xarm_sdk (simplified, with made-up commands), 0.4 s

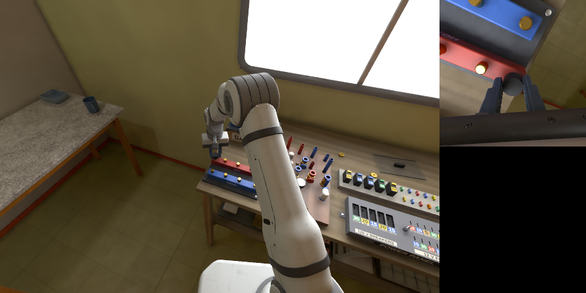R 623 224 45, -1 -1 -100, -20 98 0, 28. Base. Camera 4 157 743, 69 5 -72, 8 -100 0
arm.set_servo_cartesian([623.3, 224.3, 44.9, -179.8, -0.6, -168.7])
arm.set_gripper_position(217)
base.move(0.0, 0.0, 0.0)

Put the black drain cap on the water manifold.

arm.set_servo_cartesian([623.4, 224.2, 37.8, -179.8, -0.6, -168.7])
arm.set_gripper_position(1)
base.move(0.1, 0.0, 0.0)
